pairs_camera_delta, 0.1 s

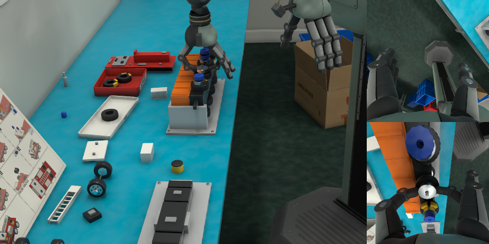R 57 -148 1649, 7 87 48, 99 1 -16, 30, tips 0 -26 129, 23 84 143, 0 22 130, -23 79 145. L 270 -154 1246, 7 87 49, -49 -39 78, 126, tips 0 76 145, 23 -74 147, 0 -74 147, -23 -74 147. Base. Camera 808, -7 -87 -49

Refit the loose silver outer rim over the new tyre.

R: position x=+0 y=+0 z=+0 grip=+2 thumb thumb_x=+0 thumb_y=-1 thumb_z=+0 index index_x=+0 index_y=+1 index_z=+0 middle middle_x=+0 middle_y=+1 middle_z=+0 ring ring_x=+0 ring_y=+1 ring_z=+0 | L: position x=+0 y=+0 z=+0 | base forward=+0 left=+0 turn_left=+0.0
